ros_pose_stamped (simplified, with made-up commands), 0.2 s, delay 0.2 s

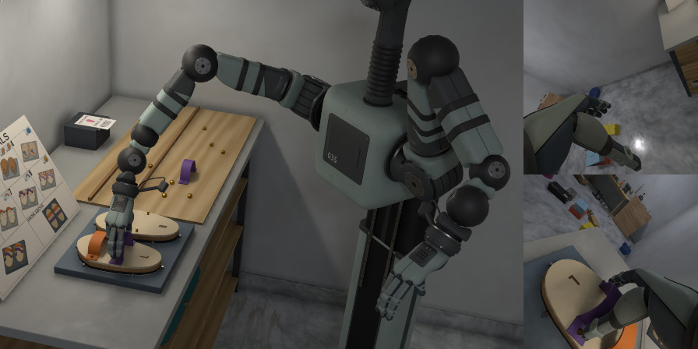R 572 -253 74, 1 -1 -100, 69 72 0, 78, tips 13 -6 105, 20 85 105, 5 85 106, -8 35 52. L 328 416 297, -1 -1 -100, -100 -1 1, 81, tips 13 10 103, 18 -89 104, 3 -90 105, -11 -90 102. Base. Camera 1121 1049 1051, -52 -71 -48, -83 54 9
right_pose: {position: {x: 0.5722, y: -0.2531, z: 0.0736}, orientation: {x: 0.372, y: 0.928, z: -0.002, w: 0.005}}
right_gripper: {position: 0.0781}
right_thumb: {thumb_x: 0.0127, thumb_y: -0.0060, thumb_z: 0.1046}
right_index: {index_x: 0.0201, index_y: 0.0848, index_z: 0.1053}
right_middle: {middle_x: 0.0049, middle_y: 0.0845, middle_z: 0.1056}
right_ring: {ring_x: -0.0083, ring_y: 0.0345, ring_z: 0.0518}
left_pose: {position: {x: 0.3276, y: 0.4157, z: 0.2966}, orientation: {x: 0.711, y: -0.704, z: 0.001, w: 0.006}}
left_gripper: {position: 0.0806}
left_thumb: {thumb_x: 0.0126, thumb_y: 0.0103, thumb_z: 0.1033}
left_index: {index_x: 0.0177, index_y: -0.0890, index_z: 0.1043}
left_middle: {middle_x: 0.0034, middle_y: -0.0895, middle_z: 0.1053}
left_ring: {ring_x: -0.0105, ring_y: -0.0901, ring_z: 0.1021}
base: {forward: 0.0000, left: 0.0000, turn_left: 0.000}

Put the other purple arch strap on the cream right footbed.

right_pose: {position: {x: 0.5338, y: -0.2889, z: 0.1301}, orientation: {x: 0.373, y: 0.928, z: -0.003, w: 0.005}}
right_gripper: {position: 0.0778}
right_thumb: {thumb_x: 0.0127, thumb_y: -0.0056, thumb_z: 0.1044}
right_index: {index_x: 0.0200, index_y: 0.0847, index_z: 0.1054}
right_middle: {middle_x: 0.0049, middle_y: 0.0848, middle_z: 0.1056}
right_ring: {ring_x: -0.0083, ring_y: 0.0336, ring_z: 0.0558}
left_pose: {position: {x: 0.3273, y: 0.4163, z: 0.2966}, orientation: {x: 0.710, y: -0.704, z: 0.000, w: 0.006}}
base: {forward: 0.0000, left: 0.0001, turn_left: 0.000}
